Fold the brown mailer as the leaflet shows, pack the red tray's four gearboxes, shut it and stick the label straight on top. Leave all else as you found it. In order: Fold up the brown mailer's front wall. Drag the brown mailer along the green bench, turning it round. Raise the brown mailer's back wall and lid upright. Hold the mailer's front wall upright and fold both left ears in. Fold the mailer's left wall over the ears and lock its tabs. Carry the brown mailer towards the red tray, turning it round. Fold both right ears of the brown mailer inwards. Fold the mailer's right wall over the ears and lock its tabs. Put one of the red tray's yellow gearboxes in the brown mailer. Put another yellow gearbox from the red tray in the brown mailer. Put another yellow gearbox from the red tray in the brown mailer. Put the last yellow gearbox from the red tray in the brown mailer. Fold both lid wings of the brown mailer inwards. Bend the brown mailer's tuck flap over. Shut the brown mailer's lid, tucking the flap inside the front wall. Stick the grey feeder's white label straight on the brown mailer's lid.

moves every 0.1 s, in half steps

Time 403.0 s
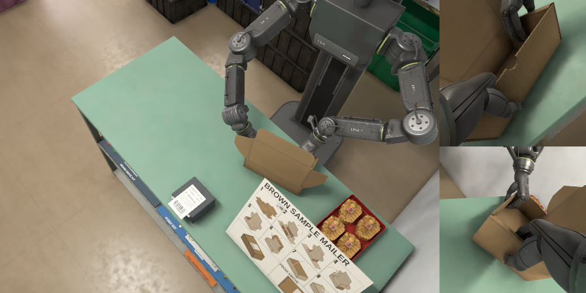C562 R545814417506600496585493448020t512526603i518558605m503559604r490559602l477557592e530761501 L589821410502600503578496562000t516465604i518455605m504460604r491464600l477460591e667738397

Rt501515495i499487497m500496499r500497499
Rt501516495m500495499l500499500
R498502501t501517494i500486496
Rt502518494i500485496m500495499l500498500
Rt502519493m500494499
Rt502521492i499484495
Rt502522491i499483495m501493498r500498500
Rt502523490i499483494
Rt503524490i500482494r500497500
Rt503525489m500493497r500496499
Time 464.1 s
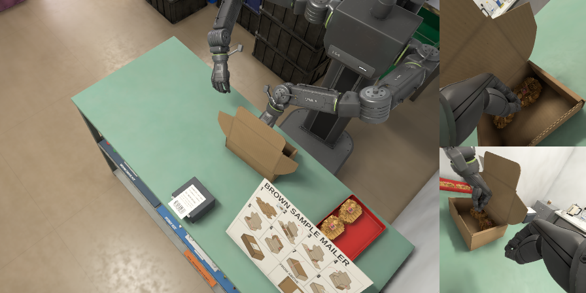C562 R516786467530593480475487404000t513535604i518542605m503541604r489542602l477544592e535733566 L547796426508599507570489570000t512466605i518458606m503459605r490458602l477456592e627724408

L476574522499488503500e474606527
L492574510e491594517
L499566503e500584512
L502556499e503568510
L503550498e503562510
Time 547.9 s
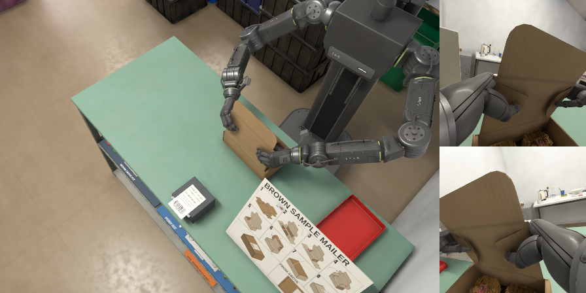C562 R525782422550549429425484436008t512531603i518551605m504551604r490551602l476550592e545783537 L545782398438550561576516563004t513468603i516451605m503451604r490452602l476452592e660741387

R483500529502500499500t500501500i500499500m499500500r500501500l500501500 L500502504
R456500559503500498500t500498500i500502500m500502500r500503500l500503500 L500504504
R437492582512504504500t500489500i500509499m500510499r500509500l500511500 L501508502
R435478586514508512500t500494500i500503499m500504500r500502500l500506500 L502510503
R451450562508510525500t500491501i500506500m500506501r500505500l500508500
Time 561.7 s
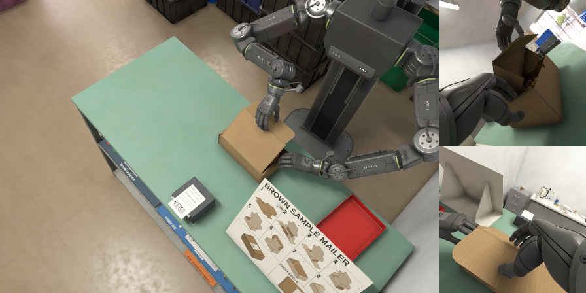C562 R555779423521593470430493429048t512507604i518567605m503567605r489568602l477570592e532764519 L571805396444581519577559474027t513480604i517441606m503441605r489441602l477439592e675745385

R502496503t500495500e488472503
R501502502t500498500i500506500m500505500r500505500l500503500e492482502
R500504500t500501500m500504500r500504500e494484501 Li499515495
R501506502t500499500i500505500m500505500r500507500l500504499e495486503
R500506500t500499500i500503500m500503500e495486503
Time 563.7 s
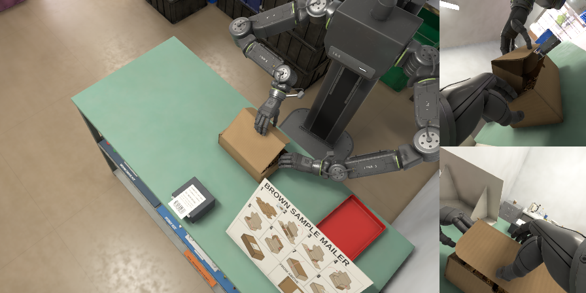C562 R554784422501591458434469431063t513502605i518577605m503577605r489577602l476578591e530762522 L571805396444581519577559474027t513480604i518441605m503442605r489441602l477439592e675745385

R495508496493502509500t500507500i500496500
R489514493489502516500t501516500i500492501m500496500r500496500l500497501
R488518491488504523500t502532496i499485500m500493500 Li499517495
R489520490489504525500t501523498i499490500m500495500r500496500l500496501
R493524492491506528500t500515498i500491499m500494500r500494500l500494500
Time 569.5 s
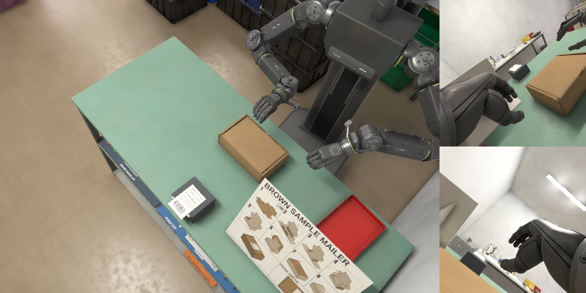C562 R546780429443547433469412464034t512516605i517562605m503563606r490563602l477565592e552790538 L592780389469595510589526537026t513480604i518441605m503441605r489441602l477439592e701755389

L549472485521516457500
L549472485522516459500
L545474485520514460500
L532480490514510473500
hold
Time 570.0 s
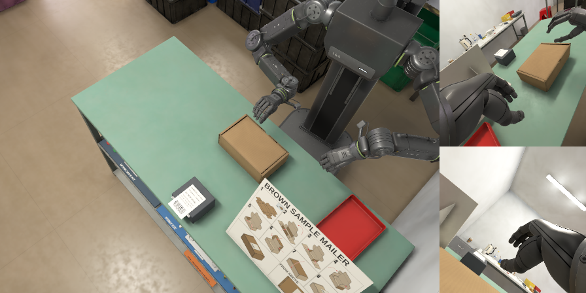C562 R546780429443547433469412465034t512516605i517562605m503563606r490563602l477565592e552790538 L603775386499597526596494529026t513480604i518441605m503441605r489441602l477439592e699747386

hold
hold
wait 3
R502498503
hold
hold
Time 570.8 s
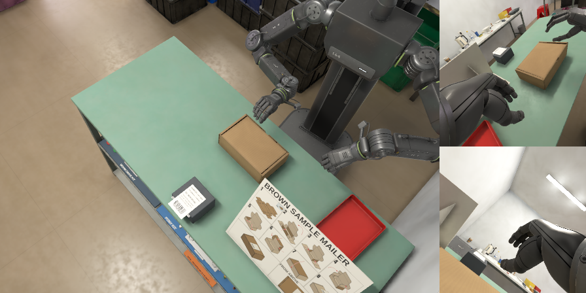C562 R546780429443547433469412464034t512516605i517562605m503563606r490563602l477565592e552790538 L604775386501596527596492528026t513480604i518441605m503441605r489441602l477439592e699746386

hold
hold
B500497500
B500490499
B501482498
B501475497
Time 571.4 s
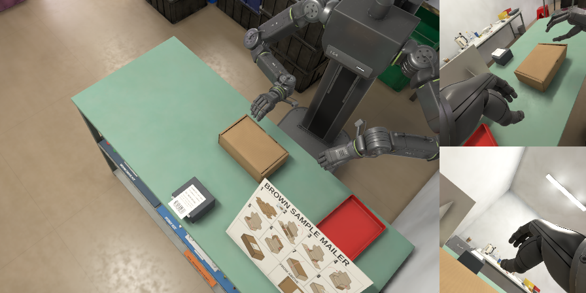C562 R543780432442547433470412465034t512516605i517562605m503563606r490563602l477565592e549790540 L600775389500596527596492527026t513480604i518441605m503441605r489441602l477439592e696746388

B502469496
R498500504 B502462495
B502456495
B502450494
B502444493
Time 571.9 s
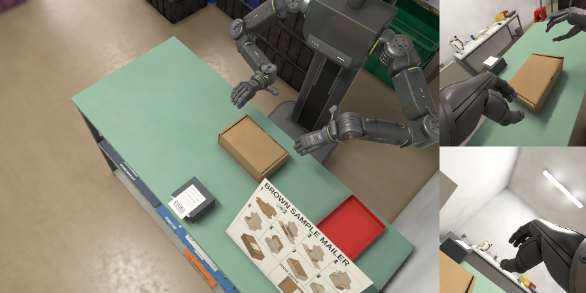C562 R526780445441547434469412465034t512516605i517562605m503563606r490563602l477565592e533790554 L582775401501596527596492526026t513480604i518441605m503441605r489441602l477439592e677746400

B502439492
B503435492
B503432492
B503428492
B503426491
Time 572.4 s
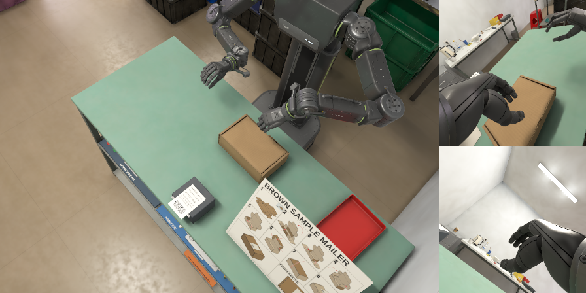C562 R497780470439547436468412466034t512516605i517562605m503563606r490563602l477565592e507790578 L552775423502596527597492523026t513480604i518441605m503441605r489441602l477439592e647746420

B503425491
B503424491
B503424491
B503425491
B503426491
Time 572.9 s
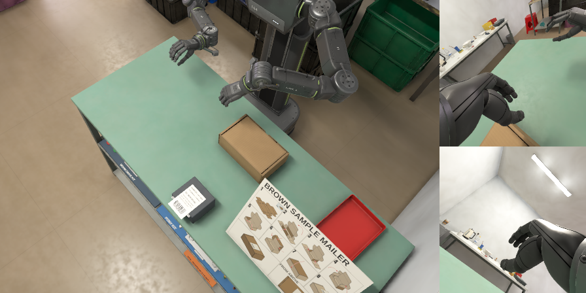C562 R461780502437547438467412467034t512516605i517562605m503563606r490563602l477565592e479790607 L514775454503596526598492520026t513480604i518441605m503441605r489441602l477439592e613746443

B503428491
B503431491
B502434492
B502438493
B502443493
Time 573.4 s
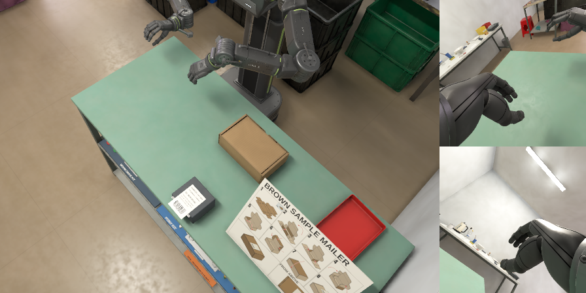C562 R433780528435547440466412468034t512516605i517562605m503563606r490563602l477565592e453790633 L485775479504596526598492517026t513480604i518441605m503441605r489441602l477439592e583746466

B503449493
B502454494
B502460495
B501467496
B501474497
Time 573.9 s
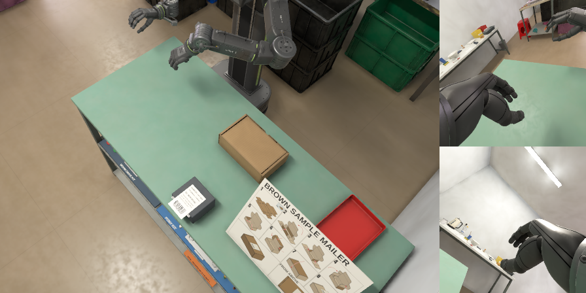C562 R416780545434547441465412469034t512516605i517562605m503563606r490563602l477565592e438790651 L467775495504596526599492515026t513480604i518441605m503441605r489441602l477439592e564746481

B501481498
B501488499
hold
B500497503
B500493507
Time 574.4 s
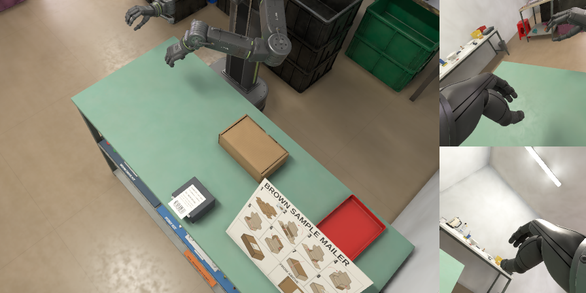C562 R414780547434547441465412469034t512516605i517562605m503563606r490563602l477565592e433790655 L465775497504596526599492515026t513480604i518441605m503441605r489441602l477439592e559746485

B500487512
B500482516
B501477521
B501472527
B502467532
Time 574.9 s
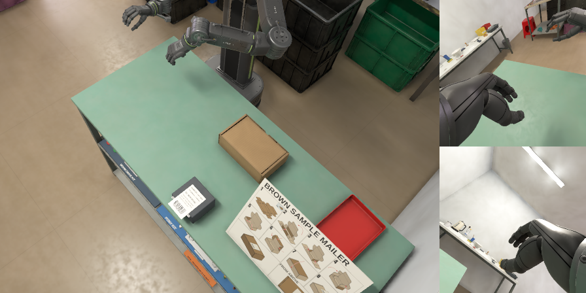C562 R410780547439547436468412466034t512516605i517562605m503563606r490563602l477565592e424790656 L465775501502596527597492522026t513480604i518441605m503441605r489441602l477439592e560746494

B502462535
B502457539
B502453544
B503449548
B503445551
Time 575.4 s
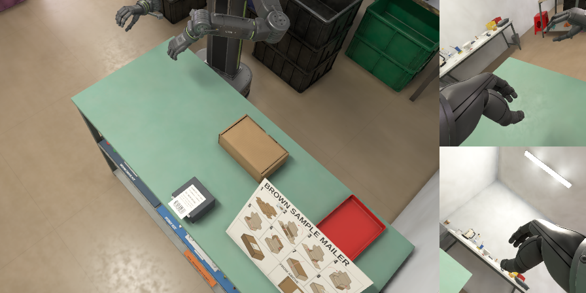C562 R404780545449547428473412462034t512516605i517562605m503563606r490563602l477565592e401790654 L465775508498596526593492537026t513480604i518441605m503441605r489441602l477439592e560746515

B504442554
B504438558
B505435561
B505432563
B505430565
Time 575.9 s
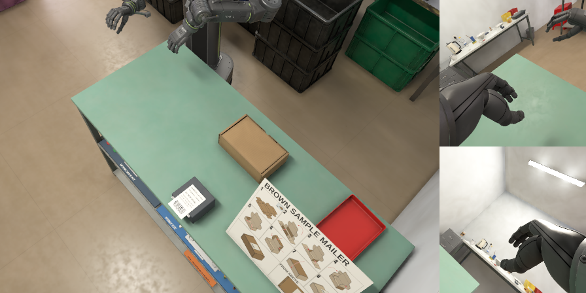C562 R395780541466547418482412457034t512516605i517562605m503563606r490563602l477565592e370790647 L463775517492596525582492556026t513480604i518441605m503441605r489441602l477439592e554746544

B505428568
B506426570
B506425571
B506423572
B506422572
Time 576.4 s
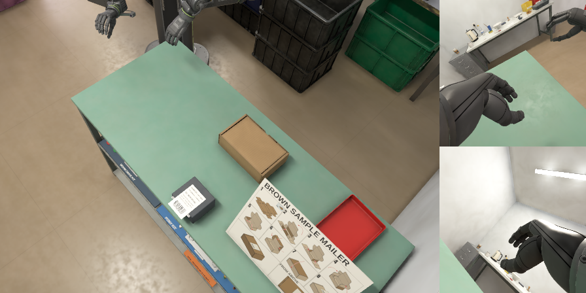C562 R387780533488547412494412454034t512516605i517562605m503563606r490563602l477565592e336790630 L458775528486596523566492575026t513480604i518441605m503441605r489441602l477439592e540746577

B507422573
B507423573
B506423573
B506423572
B506424571
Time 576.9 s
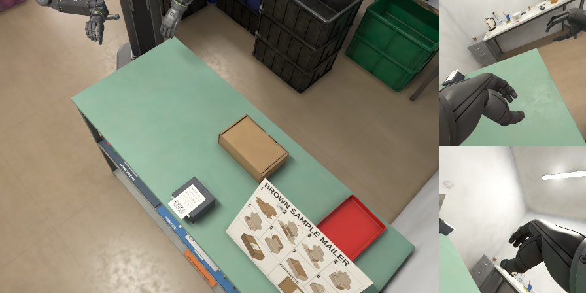C562 R380780524511547412506412454034t512516605i517562605m503563606r490563602l477565592e306790604 L451775537481596518544492590026t513480604i518441605m503441605r489441602l477439592e517746605

B506425570
B505427568
B505429566
B505432564
B505434562
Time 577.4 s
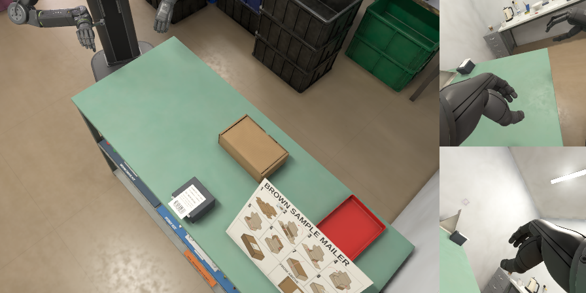C562 R376780514532547418517412456034t512516605i517562605m503563606r490563602l477565592e285790573 L441775543477596513521492597026t513480604i518441605m503441605r489441602l477439592e489746626

B505437559
B504440556
B503444552
B503448549
B503452545
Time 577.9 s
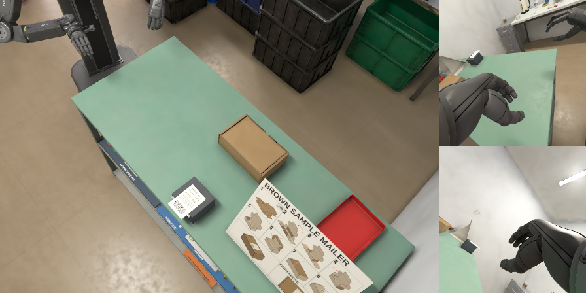C562 R375780505547547425525412460034t512516605i517562605m503563606r490563602l477565592e274790545 L433775547475596508502492600026t513480604i518441605m503441605r489441602l477439592e464746637

B502456541
B502461536
B502466532
B501470528
B501475524
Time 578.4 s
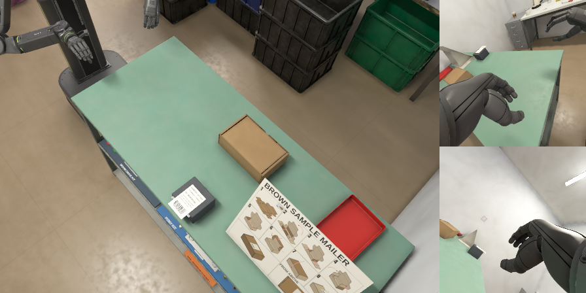C562 R375780499556547431529412463034t512516605i517562605m503563606r490563602l477565592e270790526 L428775548474596505490492599026t513480604i518441605m503441605r489441602l477439592e447746642

B501480519
B500485513
B500491508
B500496504
B500497503
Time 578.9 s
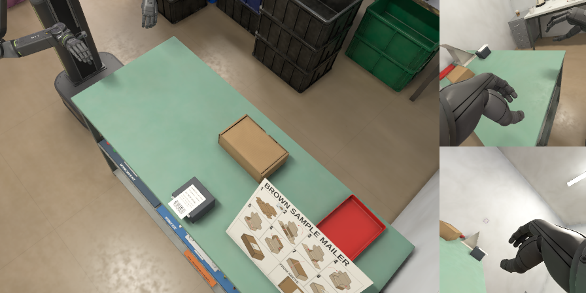C562 R375780498558547433531412465034t512516605i517562605m503563606r490563602l477565592e269790519 L427775548474596504487492599026t513480604i518441605m503441605r489441602l477439592e440746643

B499494506
B499489510
B499483515
B500478520
B499473525
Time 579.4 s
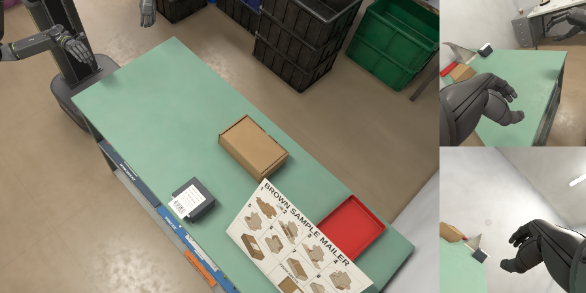C562 R375780496561547436532412466034t512516605i517562605m503563606r490563602l477565592e268790513 L424775549474596503482492598026t513480604i518441605m503441605r489441602l477439592e434746644

B499468529
B499464533
B499459537
B499455541
B499451545
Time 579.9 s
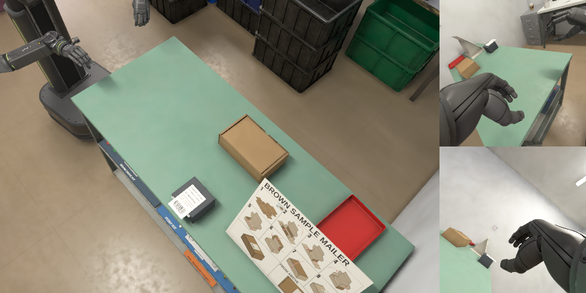C562 R375780491569547445537412471034t512516605i517562605m503563606r490563602l477565592e266790495 L417775550473596499469492595026t513480604i518441605m503441605r489441602l477439592e415746645

B499447549
B499443552
B499439555
B499436558
B500433561
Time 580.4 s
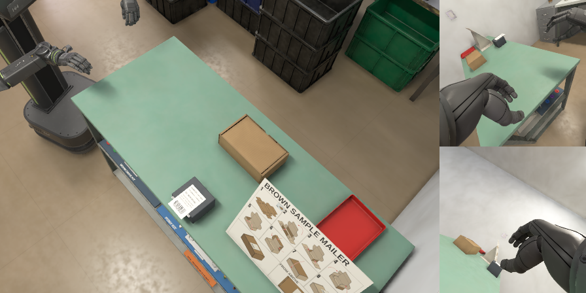C562 R376780484579547459542412479034t512516605i517562605m503563606r490563602l477565592e269790467 L405775550474596494451492587026t513480604i518441605m503441605r489441602l477439592e386746643

B500431563
B500429566
B500427567
B500425569
B500423570
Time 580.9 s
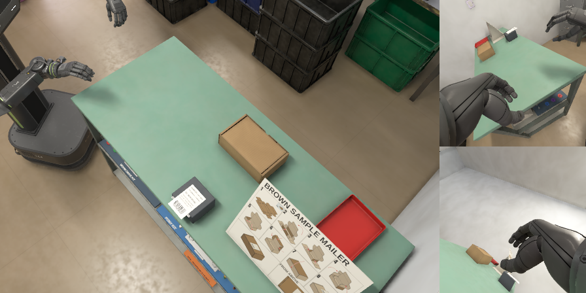C562 R379780476585547477545412488034t512516605i517562605m503563606r490563602l477565592e279790434 L394775547476596489433492574026t513480604i518441605m503441605r489441602l477439592e352746632

B500422571
B500422571
B500422571
B500422572
B500422572
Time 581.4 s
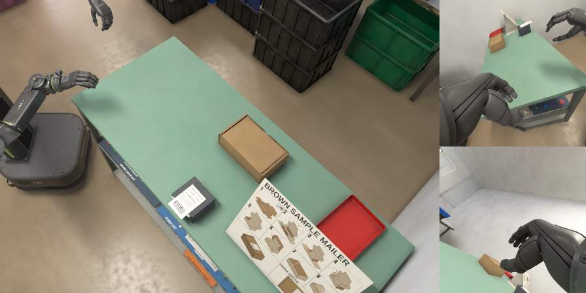C562 R385780468588547500547412500034t512516605i517562605m503563606r490563602l477565592e299790402 L380775540480596483417492555026t513480604i518441605m503441605r489441602l477439592e318746612

B500422571
B500423569
B500425568
B500427566
B500429565
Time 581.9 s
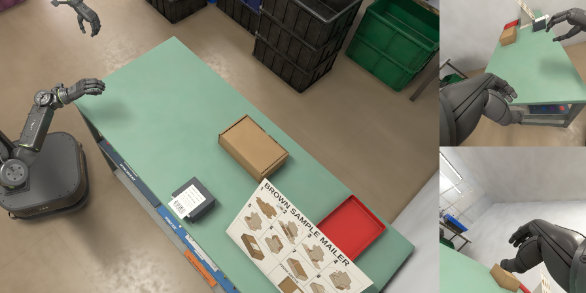C562 R392780461586547522545412511034t512516605i517562605m503563606r490563602l477565592e325790376 L370775530484596479406492532026t513480604i518441605m503441605r489441602l477439592e292746585

B500432563
B500435560
B500437557
B499440554
B499444552
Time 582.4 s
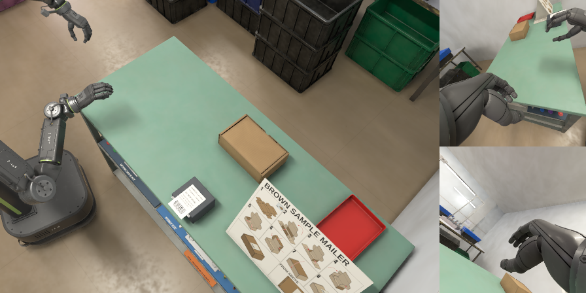C562 R399780458579547540542412521034t512516605i517562605m503563606r490563602l477565592e352790360 L363775520489596476401492512026t513480604i518441605m503441605r489441602l477439592e275746557

B499448548
B499452544
B499456540
B499460536
B499465532
